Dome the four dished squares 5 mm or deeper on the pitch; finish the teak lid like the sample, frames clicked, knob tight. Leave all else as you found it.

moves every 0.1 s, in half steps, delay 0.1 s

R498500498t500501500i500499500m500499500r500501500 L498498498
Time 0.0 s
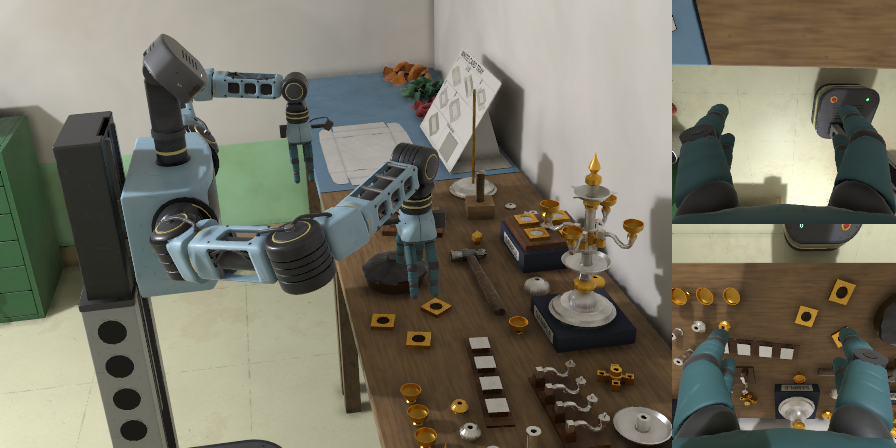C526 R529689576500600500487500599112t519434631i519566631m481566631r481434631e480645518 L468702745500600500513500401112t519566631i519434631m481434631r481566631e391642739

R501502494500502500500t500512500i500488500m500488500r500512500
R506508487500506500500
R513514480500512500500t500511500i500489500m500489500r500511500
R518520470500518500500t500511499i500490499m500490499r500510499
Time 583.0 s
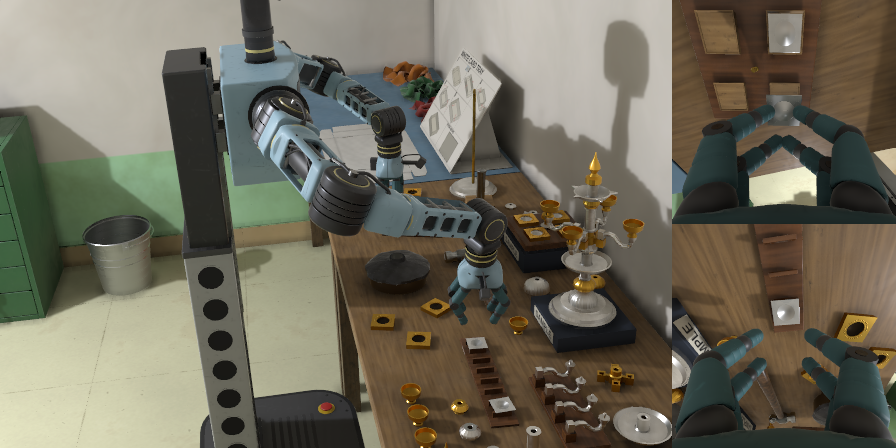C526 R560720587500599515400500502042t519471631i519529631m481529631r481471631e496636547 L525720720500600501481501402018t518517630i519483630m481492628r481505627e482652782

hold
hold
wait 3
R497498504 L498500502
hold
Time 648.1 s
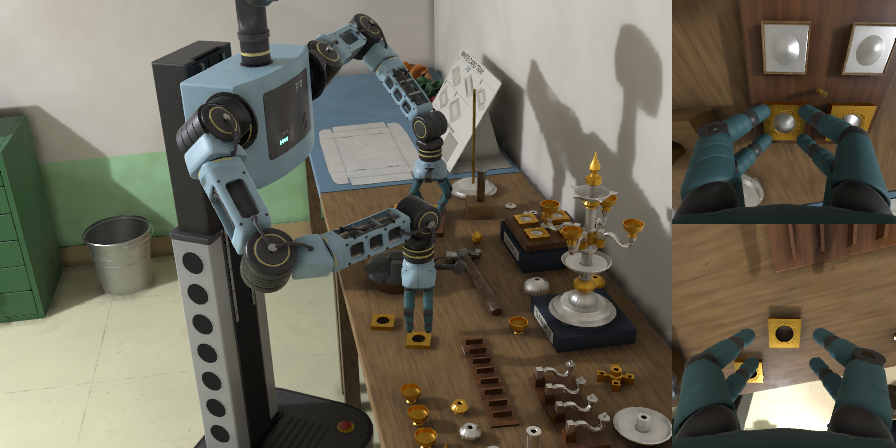C526 R531722591500600500488500401060t519462631i519538631m481538631r481462631e462668558 L552729734501600500402501518029t519523630i519478630m481478630r481523630e510625775

L496500499t500473487i500540476m500540476r500460476
Lt500484494i500527488m500527488r500473488
Lt500502500i500502499m500502499r500498499
Lt500513501i500487501m500487501r500513501
Lt500515501i500484501m500484501r500515501
Lt500513501i500482501m500482501r500517501
Lt500505500i500490500m500490500r500508500
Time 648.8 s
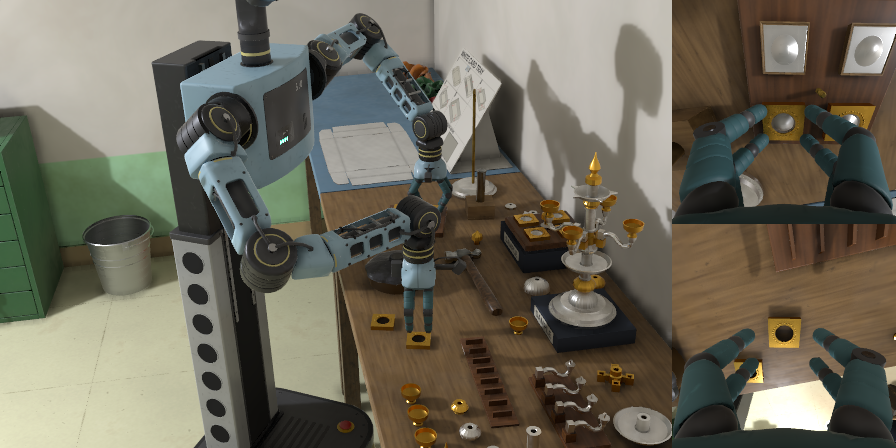C526 R531722591500600500488500401060t519462631i519538631m481538631r481462631e462668558 L551729734500600500402500518045t519532631i519471631m481471631r481530631e510625776

L498498500t500501500i500498500m500498500r500502500
Lt500499500i500502500r500499500
Lm500502500
hold
Lr500499500
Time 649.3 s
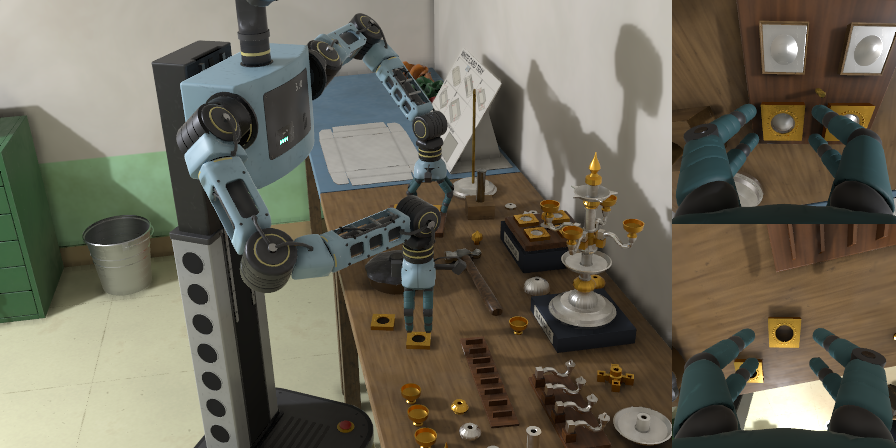C526 R531722591500600500488500401060t519462631i519538631m481538631r481462631e462668558 L551729734500600500402500518057t519536631i519464631m481463631r481537631e510625776

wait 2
R487486476500504500500 L497472495500504500500
R477470450500508500500 L494446485500510500500
R461450418500514500500 L484426453500532502500
R453440402500516500500 L473424419499558504500
R457444407500516500500 L463438388499582508500
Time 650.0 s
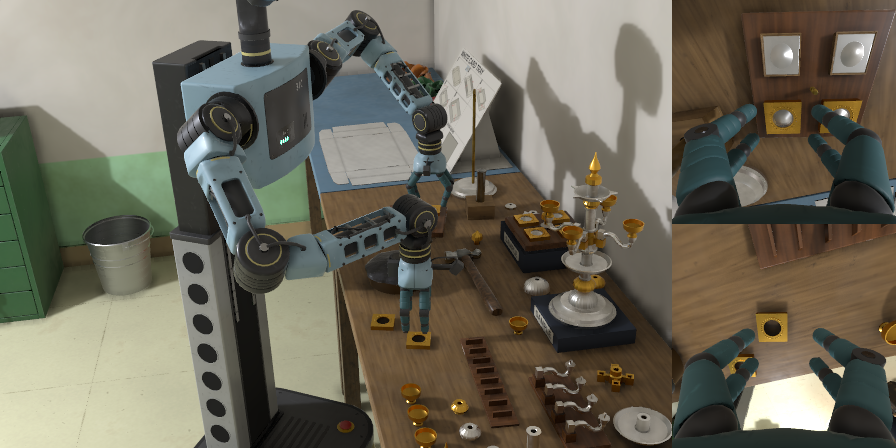C526 R528718585500600500484500401060t519462631i519538631m481538631r481462631e458666554 L551723731500600500403500524057t519536631i519464631m481463631r481536631e508623776

R466456425500512500500 L458456369501598508500
R478474454 L455472360499604508500
L456484356497606508500
L454490356497606508500
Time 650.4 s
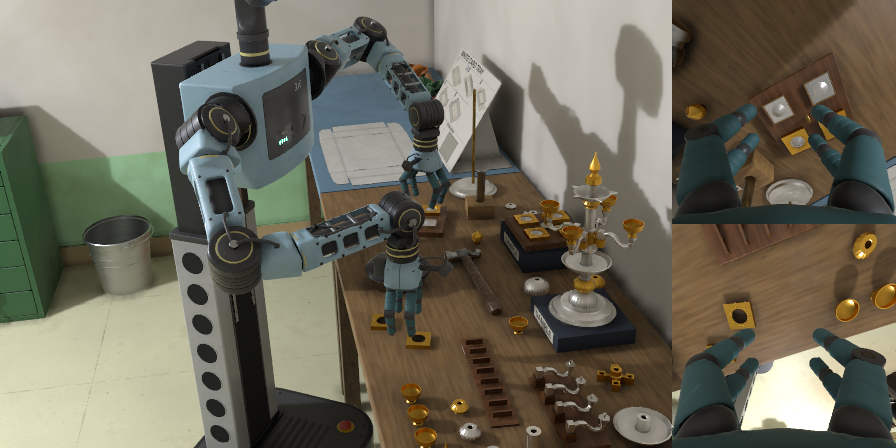C526 R522710571501600500477500403060t519462631i519538631m481538631r481462631e449661547 L544714711496600501428496569057t519536631i519464631m481463631r481536631e515628773

R498498500 L454494354495604505500e594578408
L452496354495604503500e592572392
L452498354493604503500e584564379
L452498356493602503500e573558367
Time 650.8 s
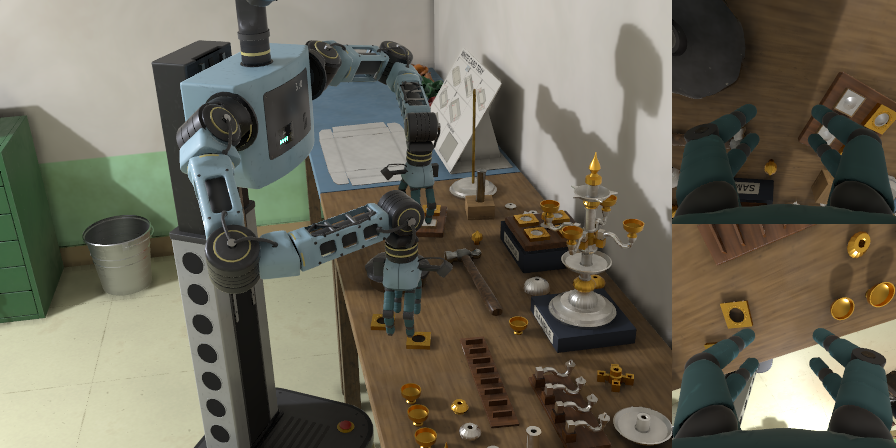C526 R522710571500600499476500403060t519462631i519538631m481538631r481462631e449661547 L538713689493600503474496596057t519536631i519464631m481463631r481536631e531642759

L452498356493602503500e563550357
L452498356492602501500e550540348
L452498356492602501500e538528346
L452500356492600501500
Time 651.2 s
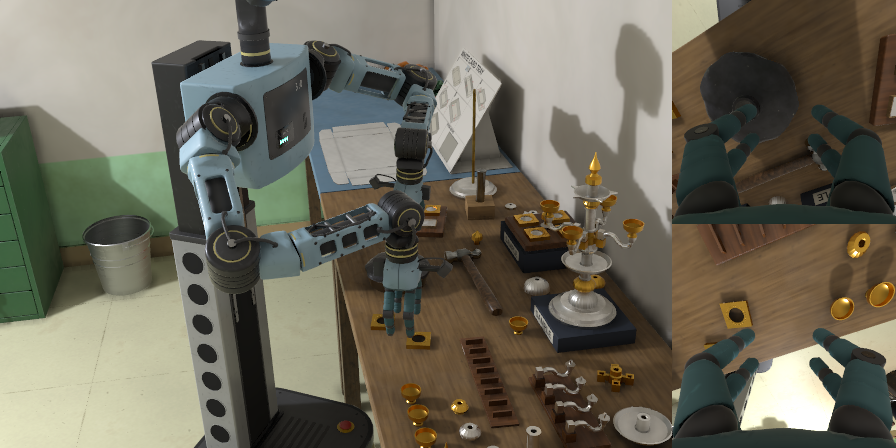C526 R522710571500600499476499403060t519462631i519538631m481538631r481462631e449661547 L530713662494600504541499591057t519536631i519464631m481463631r481536631e542651735

L452504356492600499500
L452514358490600499500
L453524360490600497500
L454534366490596497500
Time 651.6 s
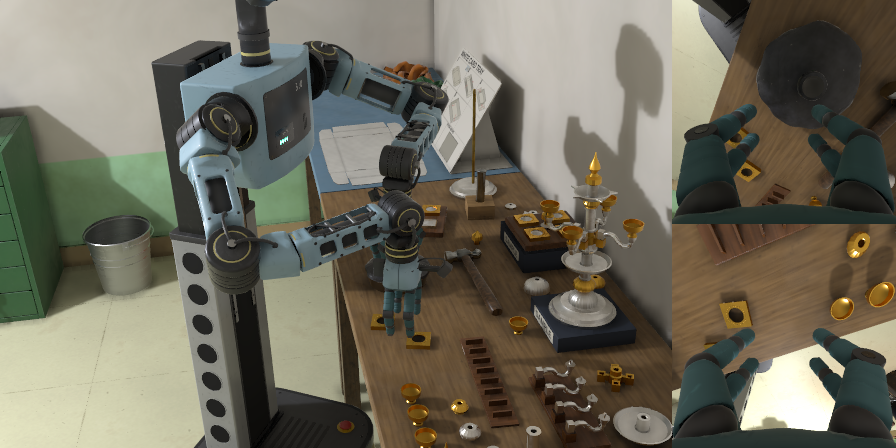C526 R522710570500600499476500403060t519462631i519538631m481538631r481462631e449661547 L522714637496600504585502553057t519536631i519464631m481463631r481536631e545654708

L459540375490590497500
L464538396492574497500
L475530422492558497500
L484518455494534499500
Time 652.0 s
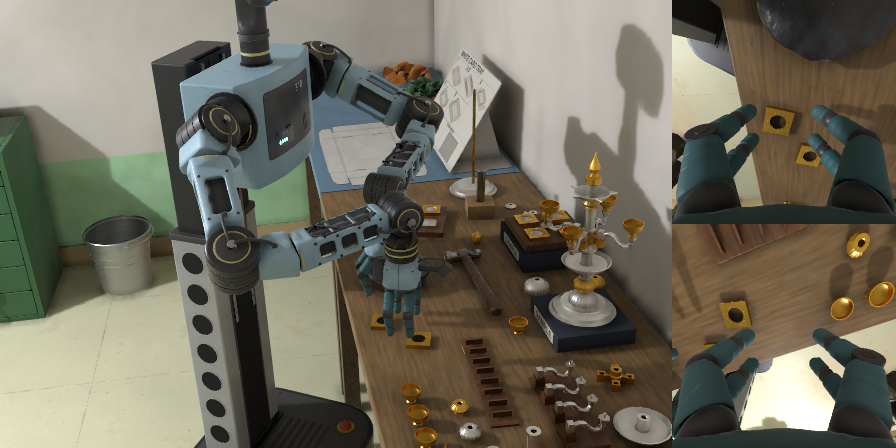C526 R522710570500600500476500403060t519462631i519538631m481538631r481462631e449661547 L515720615499600502600501502057t519536631i519464631m481463631r481536631e539655686

hold
hold
L500500502498500500500
hold
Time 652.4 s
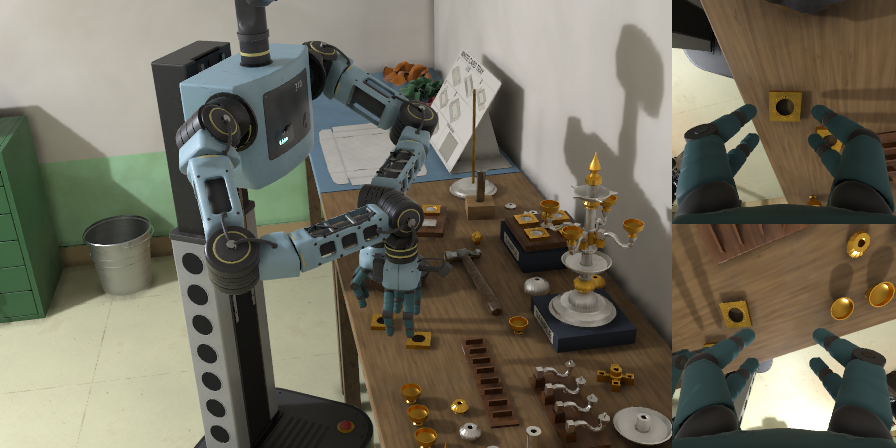C526 R522710570500600500476500403060t519462631i519538631m481538631r481462631e449661547 L513722609499600500599501486057t519536631i519464631m481463631r481536631e536655681

hold
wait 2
R499498504 L501500506
hold
hold
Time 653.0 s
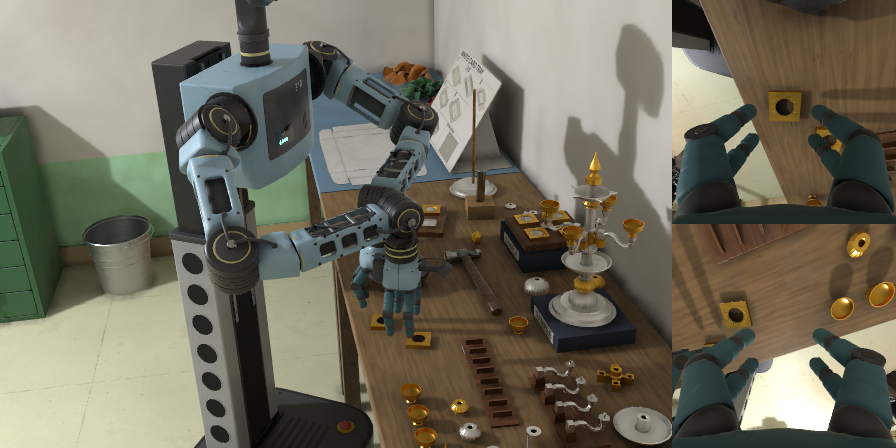C526 R522710570500600500476500403060t519462631i519538631m481538631r481462631e449661547 L513722609499600500599501486057t519536631i519464631m481463631r481536631e537655681

hold
hold
L500514502
L500528502500502498500
L500546502
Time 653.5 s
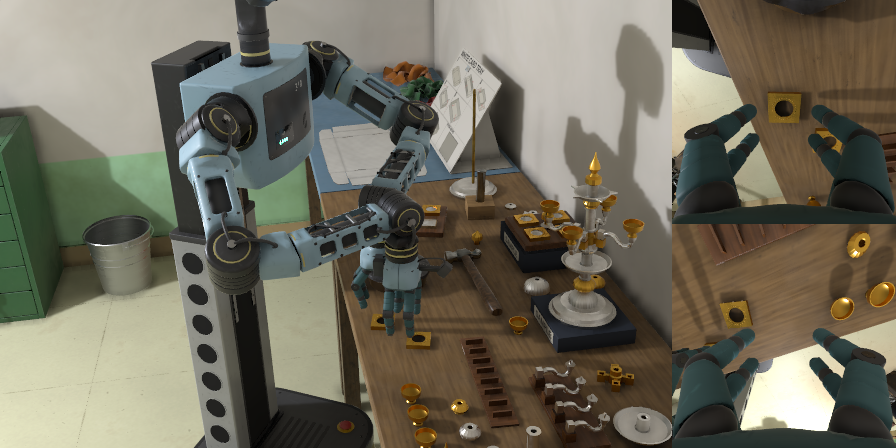C526 R522710571500600500476500403060t519462631i519538631m481538631r481462631e449661547 L513724610499600500599501487057t519536631i519464631m481463631r481536631e537655682

L500552502
L500548502
L499538504
L500522502
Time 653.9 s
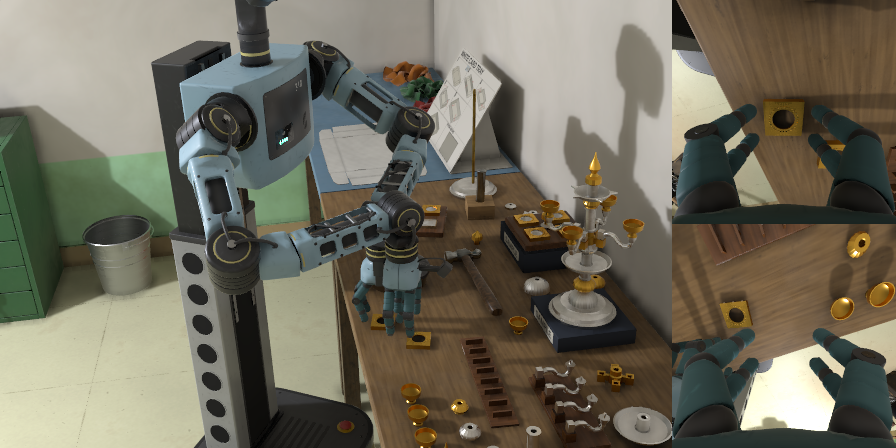C526 R522710570500600500476500403060t519462631i519538631m481538631r481462631e449661547 L513732610500600500599500486057t519536631i519464631m481463631r481536631e534658681

hold
hold
hold
Lt500495500i500505500m500505500r500495500
hold
